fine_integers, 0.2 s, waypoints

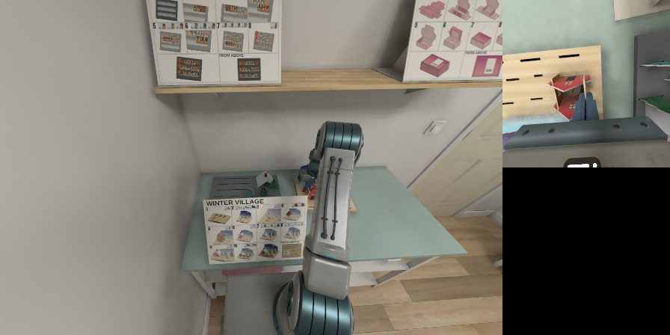R 591 -193 95, -1 0 -100, 9 100 0, 1. Base. Head -3 43. Camera 6 146 810, 73 -4 -68, -5 -100 0
59081,-19328,9528,-1403,-31311,-65,123,0,0,0,-486,7511

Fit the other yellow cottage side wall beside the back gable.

59045,-19325,8597,-1407,-31315,-65,23,-3,0,1,-479,7512
